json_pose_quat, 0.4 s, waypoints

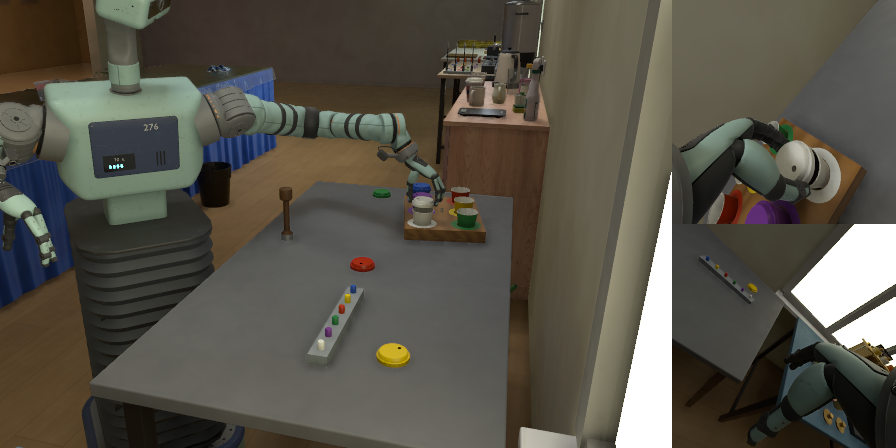R 511 -237 215, 0 0 -100, 82 57 0, 81, tips 13 -10 103, 18 89 104, 3 90 105. L 286 669 96, 0 0 -100, -74 -68 0, 52, tips 13 -8 104, 20 -73 106, 6 -72 105. Base. Camera 1475 -204 575, -83 43 -35, 46 89 0
{"right": {"position": [0.511, -0.237, 0.215], "rotation": [0.001, 0.466, 0.885, 0.001], "gripper": 0.081, "thumb": [0.013, -0.010, 0.103], "index": [0.018, 0.089, 0.104], "middle": [0.003, 0.090, 0.105]}, "left": {"position": [0.286, 0.669, 0.096], "rotation": [0.003, 0.916, -0.401, 0.000], "gripper": 0.052, "thumb": [0.013, -0.008, 0.104], "index": [0.020, -0.073, 0.106], "middle": [0.006, -0.072, 0.105]}, "base": [0.000, 0.000, 0.000]}

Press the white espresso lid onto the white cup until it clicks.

{"left": {"position": [0.287, 0.669, 0.085], "rotation": [0.003, 0.919, -0.395, 0.000], "gripper": 0.036, "thumb": [0.016, -0.039, 0.098], "index": [0.019, -0.059, 0.105], "middle": [0.005, -0.056, 0.101]}}
